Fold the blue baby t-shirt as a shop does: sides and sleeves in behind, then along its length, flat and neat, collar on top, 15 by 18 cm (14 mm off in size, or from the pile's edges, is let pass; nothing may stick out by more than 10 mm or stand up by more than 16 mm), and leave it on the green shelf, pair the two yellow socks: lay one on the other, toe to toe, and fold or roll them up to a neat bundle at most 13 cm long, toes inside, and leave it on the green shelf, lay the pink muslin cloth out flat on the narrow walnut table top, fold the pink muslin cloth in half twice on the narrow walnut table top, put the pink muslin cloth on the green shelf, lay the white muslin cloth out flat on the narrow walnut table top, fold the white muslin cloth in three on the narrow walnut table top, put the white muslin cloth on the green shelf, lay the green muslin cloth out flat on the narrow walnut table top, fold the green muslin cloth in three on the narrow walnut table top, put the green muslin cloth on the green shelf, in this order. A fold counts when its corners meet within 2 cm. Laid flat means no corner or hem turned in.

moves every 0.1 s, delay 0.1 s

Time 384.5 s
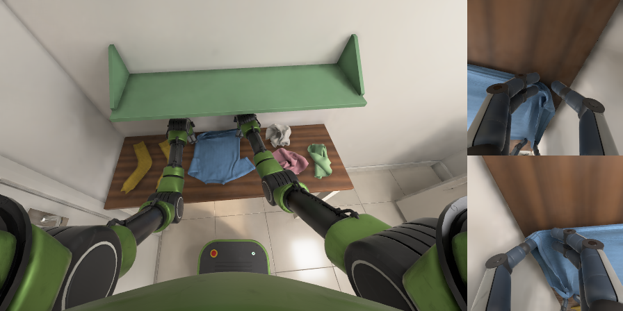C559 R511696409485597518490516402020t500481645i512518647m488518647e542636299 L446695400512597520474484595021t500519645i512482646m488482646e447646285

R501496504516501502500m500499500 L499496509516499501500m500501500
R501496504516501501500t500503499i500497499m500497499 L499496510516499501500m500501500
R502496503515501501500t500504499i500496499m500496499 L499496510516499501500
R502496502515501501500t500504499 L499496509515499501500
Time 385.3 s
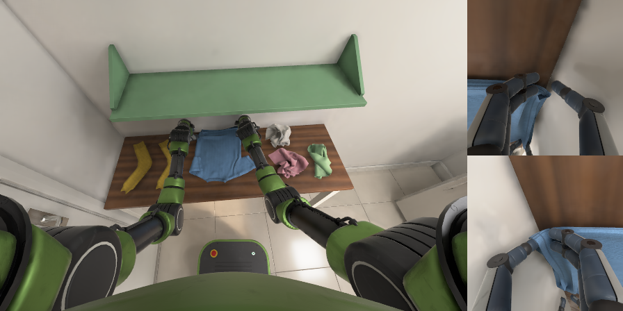C559 R511692411483587546487544411012t500485644i512514645m488514646e544643288 L446692406509587548473456585019t500519645i512482646m488482646e447649278

R502485495503500500500t500499501i500500501 L500485496503500500500
R502483493502500500500t500498501i500501501m500501501 L500482494502500500500
R502481491502500500500 L500480491502500500500
R502479490502500501500 L500479489
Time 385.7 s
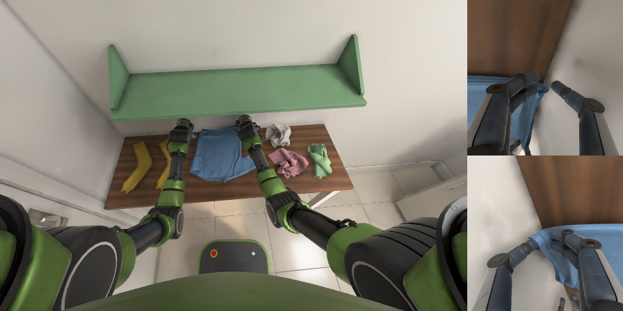C559 R512688410483586548487546412014t500484645i512514646m488515646e545645285 L445688405509586550472454584019t500519645i512482646m488482646e447650275

R501484491 L500484490501500500500
R501491494
hold
hold
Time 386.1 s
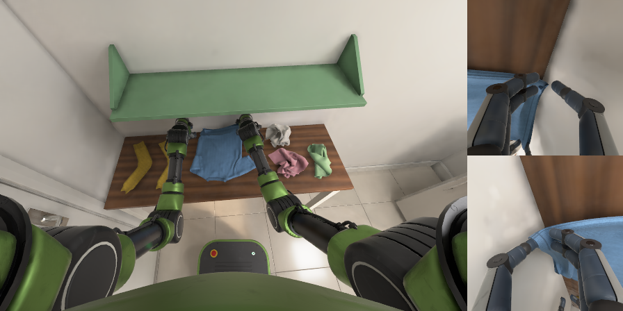C559 R512684408482586549487547413014t500484645i512515646m488515647e545646283 L445684403509586551472453584019t500519645i512482646m488482646e447651273

hold
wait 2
L501498499
hold
L501498499
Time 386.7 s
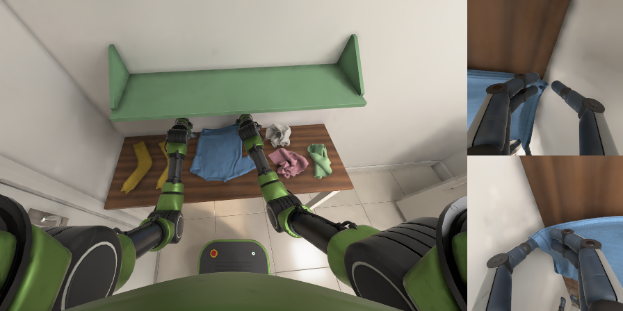C559 R512684408482586548487547413014t500484645i512515646m488515647e545646283 L445684403509586551472453584019t500519645i512482646m488482646e447651273

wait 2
R500500498501500499500
R501502497 L500499499
R501506496502500499500
R501509495502500499500
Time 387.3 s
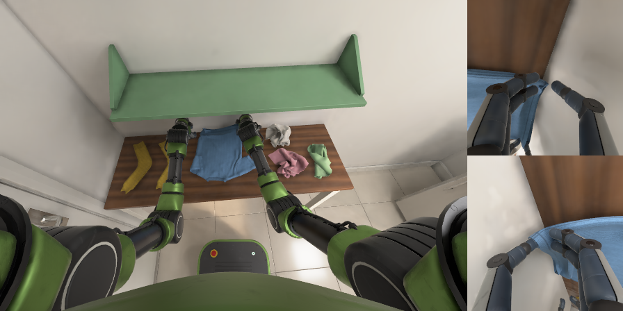C559 R512685408483585549487548413014t500484645i512515646m488515647e545646282 L445684403509586551472453584019t500519645i512482646m488482646e447651273

R501513493503500498500
R501515491504500498500t500498500i500503500m500502500
R501517490505500497500
R501517490505499497500
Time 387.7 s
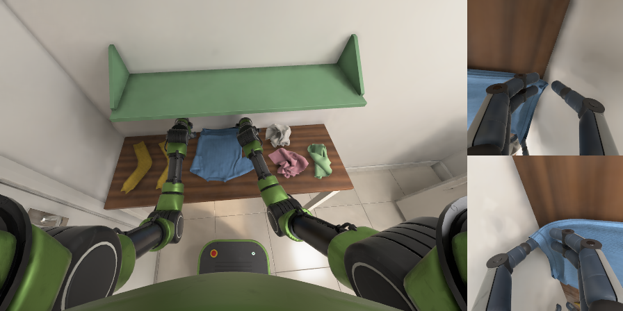C559 R512690405485584553488552415017t500482645i512517646m488517647e546648279 L445684403509586551472453584019t500519645i512482646m488482646e447651273

R501517490504499497500
R501514492503499498500
R501510494503500499500
R501507495502500499500
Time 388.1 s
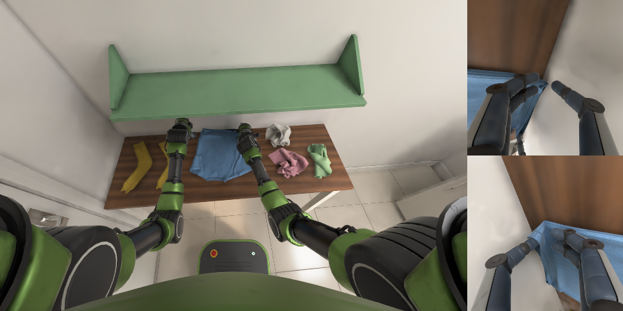C559 R512694403487582556490555417018t500482645i512517646m488517647e546649276 L445684403509586551472453584019t500519645i512482646m488482646e447651273

hold
R500501498
hold
hold
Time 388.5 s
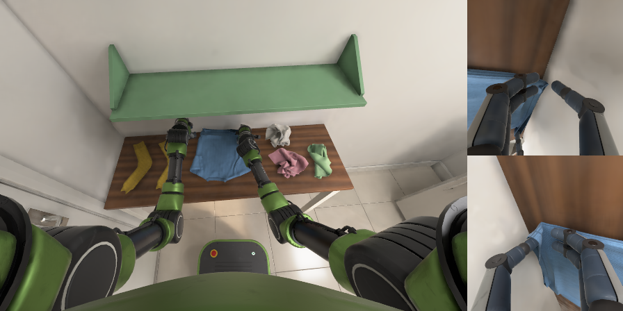C559 R512695403487582556491556417018t500482645i512517646m488517647e547649275 L445684403509586551472453584019t500519645i512482646m488482646e447651273

hold
R501498500501500500500t500495500i500505500m500505500
R501498501502500500500t500486500i500513500m500513500
R501497502503500500500t500479500i500521500m500521500
R501497502503500501500t500482500i500520500m500518500
R501497502503500501500i500520501m500513500
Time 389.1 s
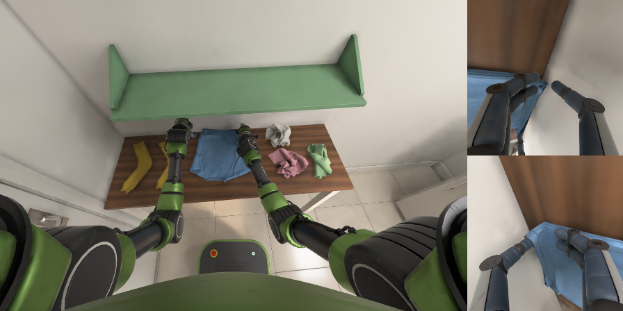C559 R512694404487580558491558419049t500464645i512529646m488532647e547649276 L445684403509586551472453584019t500519645i512482646m488482646e447651273

R501498502503500501500i500518501m500509500
R501499502503500500500i500517500m500508500
R501499501503501500500i500517500
R501499501503501500500i500516500m500505500
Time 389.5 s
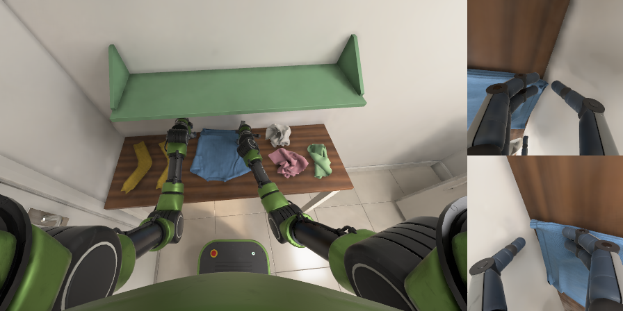C559 R513693405487578561490560421061t500460645i512536646m488539646e547649276 L445684403509586551472453584019t500519645i512482646m488482646e447651273

R501499501503500500500i500515501m500504500
R502499501504500501500i500514501
R502499501i500513501m500501500
R502499501504500501500m500498500
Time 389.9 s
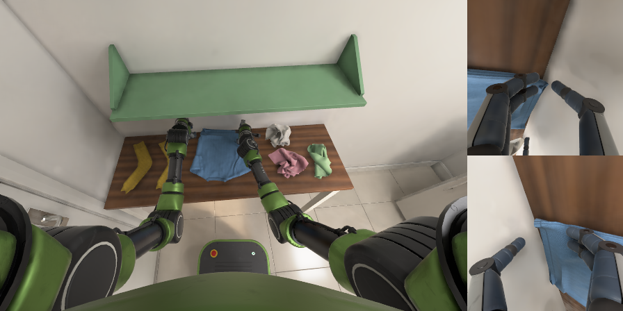C559 R513692406487576563490563423066t500460645i512541646m488543646e547649276 L445684403509586551472453584019t500519645i512482646m488482646e447651273

R501499502m500497500
R501499502504500500500i500509501m500496500
R502499502i500507501
R502499501503500500500i500505501
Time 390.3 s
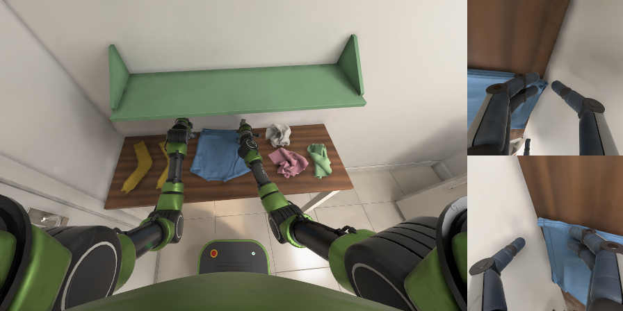C559 R509694402487574566490565425066t500460645i512545646m488541646e543652271 L442686398509586551472453584019t500519645i512482646m488482646e444654268

Ri500504501
Ri500502501
R501501499i500501500
Ri500500501
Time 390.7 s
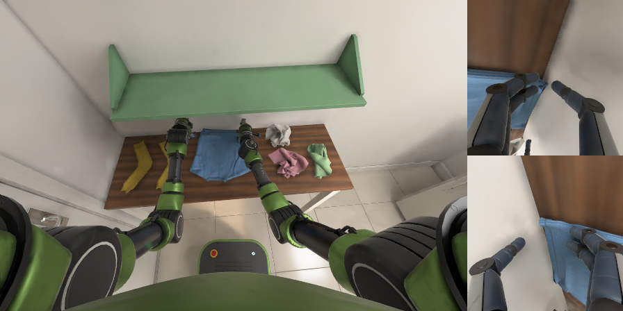C559 R513691407487573567490566426066t500460645i512545647m488540646e547649276 L445684403509586551472453584019t500519645i512482646m488482646e447651273

Ri500499500
R501499499t500504500i500499500m500496500 Lt500505500i500495500m500495500
R501495498t500512500i500490499m500488500 L501498496t500510500i500490500m500490500
R501490497500500500500i500489499 L503496493499501500500
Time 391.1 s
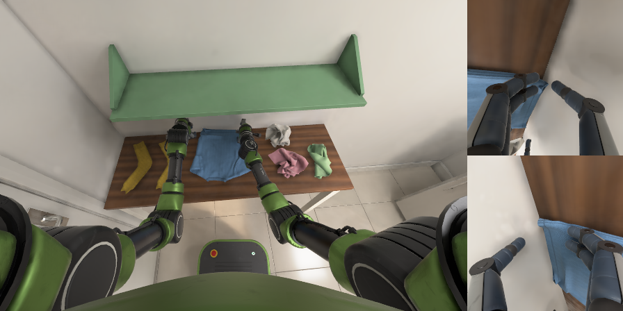C559 R513691407487573567490566426062t500461645i512542647m488538646e547649275 L445684403509586551472453584023t500521645i512481646m488481646e447651273

R501485495499500500500t500505500i500488499m500495500 L506494487497502501500
R500481493497500500500i500499500 L509492482495502501500
R501482490495500499500t500506499i500497500m500495499 L514491474492503502500
R501484487493499499500t500502500i500497500m500497500 L520491467489504503500
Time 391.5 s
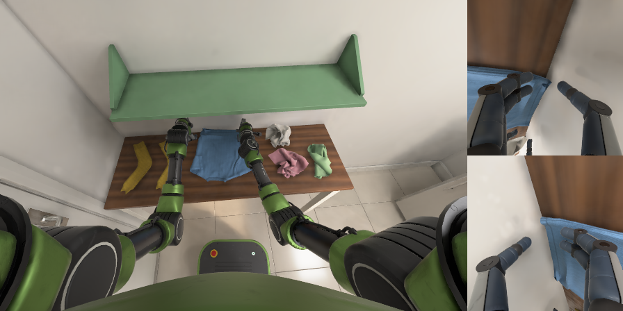C559 R513687405487574566489565425046t500469645i512533646m488531647e547650274 L447682399509587548474456586039t500528645i512473647m488473646e448652270

R501488482491499498500t500504500 L525493460486505504500
R501491477489498498500t500509498i500490499m500492499 L528494455485506504500
R500494472485498498500t500501500i500499500m500499500 L528496452485505503500
R500496466480497497500t500497500i500499500m500501500 L526498451486503502500
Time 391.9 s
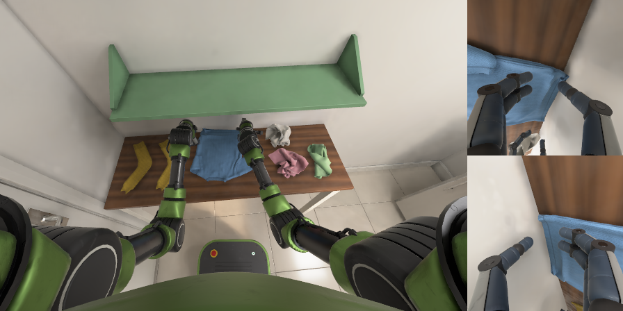C559 R514683400488580558491558419032t500476644i512527646m488525646e548651271 L455680386508594534480468593039t500529645i512473647m488472646e449653265

R499498460477497497500t500494502 L525500452486502501500
R498499454476496497500t500496501 L523503452487501500500
R498501448476496497500 L522504453487501500500
R499502444476496497500 L520506453487501500500
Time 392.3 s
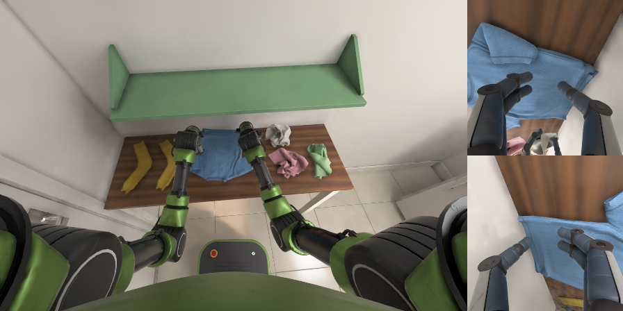C559 R513683387489592537496537407039t500471645i512527646m488527646e548651269 L462681371507598520483481597039t500529645i512473647m488472646e450654259

R500503442477497497500 L518507456488502500500
R500504443478498497500 L515509460489501500500
R500505448481498497500 L513509466491501500500
R500505455484499498500 L509508472492501501500
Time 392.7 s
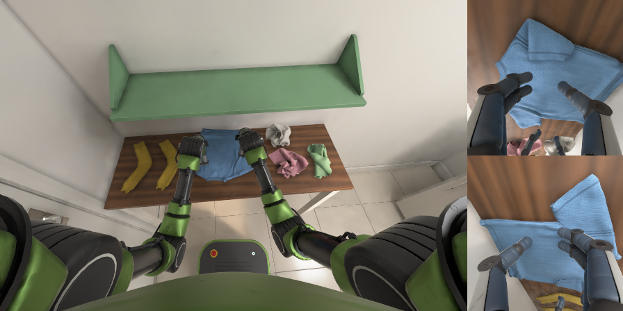C559 R513684369491599514500514401039t500471645i512527646m488527646e549653265 L468683357508599508484493598039t500529645i512473647m488472646e450655254

R501505464488499498500 L507506479494501501500
R500503474492499499500 L504505485
R500502484 L503503491497500500500
hold
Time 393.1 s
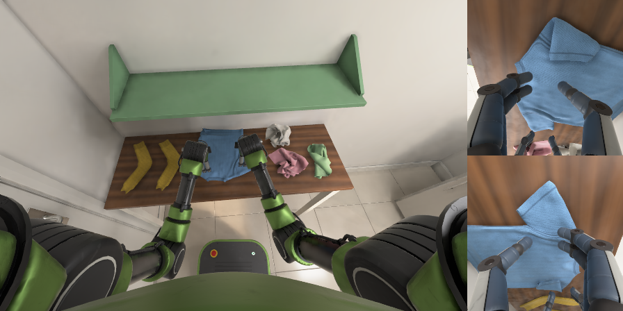C559 R513686358493600501501501400039t500471645i512527646m488527646e550653262 L470685351507600502485499599039t500529645i512473647m488472646e449655252

L501500498
hold
hold
hold
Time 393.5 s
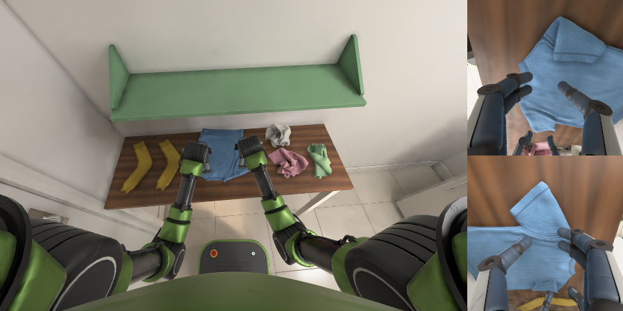C559 R513686357493600500502500400039t500471645i512527646m488527646e550653262 L470686350507600500485501599039t500529645i512473647m488472646e450655252

R500500499 L500501499
R500502499500501499500 L500503499
R500506499 L500506499
R500509499 L500509499501501501500
R500513499500500499500 L500512499
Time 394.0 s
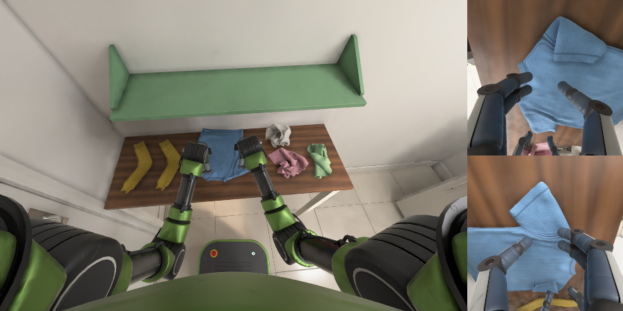C559 R513687357494600500501500400039t500471645i512527646m488527646e550653262 L470687350507600500485501599039t500529645i512473647m488472646e449655252

R500515499500500499500 L501516498500501502500
R500517499500501498500 L501518498
R500518499 L501518498500501502500
R500516500 L500516499
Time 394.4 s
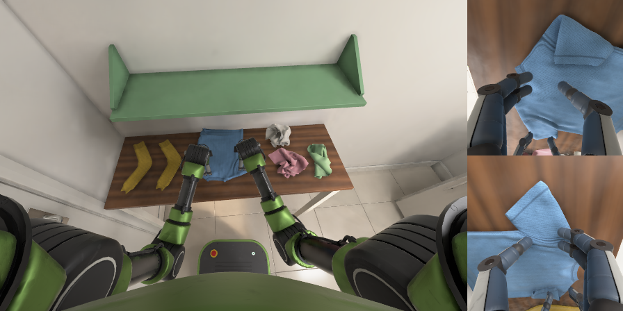C559 R513692356495600500500500400039t500471645i512527646m488527646e550654261 L470692350505600500486500599039t500529645i512473647m488472646e449655250

R501514499500501499500 L500514499
R500510499 L500510499
R500507499 L500508499500500501500
R500504499
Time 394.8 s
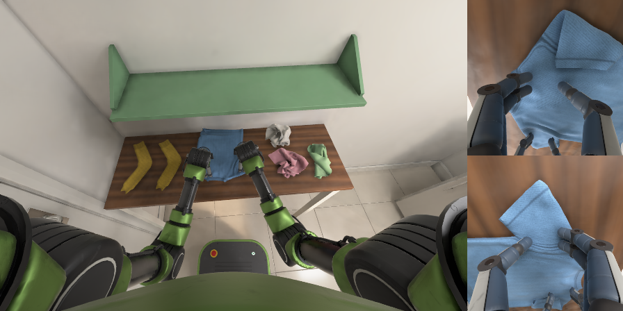C559 R513697356496600499499499400039t500471645i512527646m488527646e550654261 L470696350504600500487500599039t500529645i512473647m488472646e449655249

hold
hold
hold
L501499498
R502499498501499499500 L501499496
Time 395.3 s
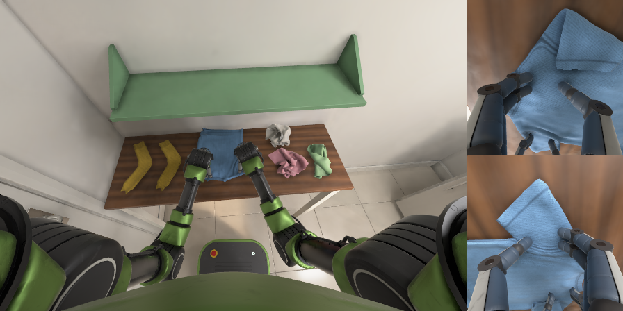C559 R513698356496600500499500400039t500471645i512527646m488527646e550654261 L470697350503600500486500599039t500529645i512473647m488472646e449655249

R503499496 L502499494500499500500
R504499494500498500500 L503499492
R505499491500498500500 L505499489500498500500
R507500490500497500500 L506500486500497500500
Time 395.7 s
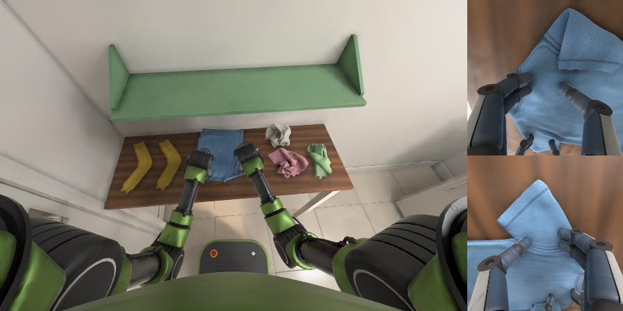C559 R514697355497600500501500400039t500471645i512527646m488527646e551654259 L471697348503600500486500599039t500529645i512473646m488472646e449655248

R508500488500497500500 L507500483500497500500
R509499488500497500500 L508500482500496500500
R510499487500496500500 L509499481500496500500
R510499486500496500500 L509500481500496500500
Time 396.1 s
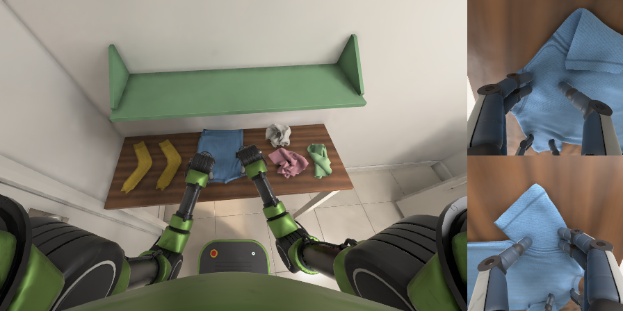C559 R517697352497600500504500400039t500471645i512527646m488527646e553655256 L474697343503600501482500598039t500529645i512473646m488472646e448656244

R509500487500496500500 L508500481500497500500
R508500487500497500500 L507499483500497500500
R507500490 L506500485
R506500491500498500500 L505500488499498500500
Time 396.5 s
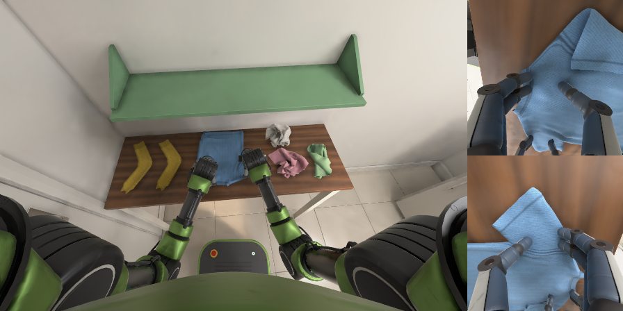C559 R516700343497600500508500400039t500471645i512527646m488527646e551658246 L472700332503600501478500598039t500529645i512473646m488472646e443658235

R505500494 L504499491500498500500
R503499495 L503499493
R502500497500499500500 L502500495500499500500
L501500497
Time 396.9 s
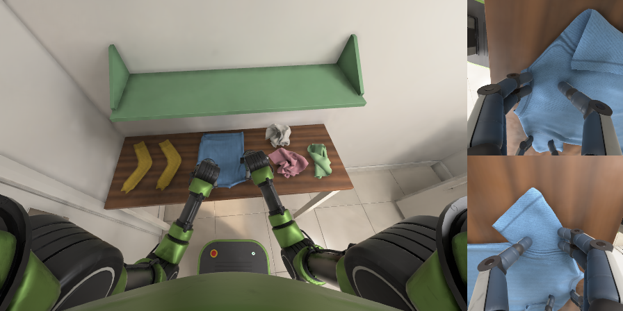C559 R517700341497600500509500400039t500471645i512527646m488527646e552658245 L473700330503600501477500597039t500529645i512473646m488472646e442658234

hold
hold
R500499499
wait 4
L500500499
hold
hold
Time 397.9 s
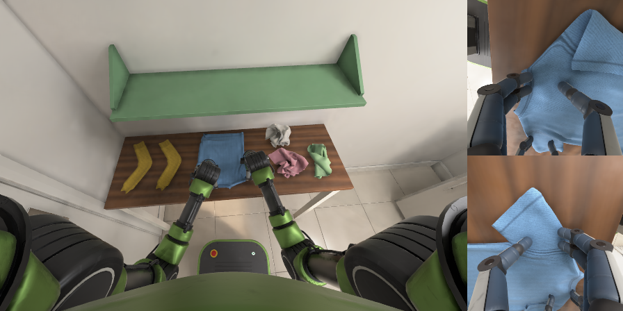C559 R517700341497600500510500400039t500471645i512527646m488527646e552658244 L474700330503600500476500597039t500529645i512473646m488472646e442658234

R500501499 L500501498
R501501498 L500502497
R502501497 L501502495i500499500
R503501496500499500500 L503501494500499500500
R504500495 L505501492
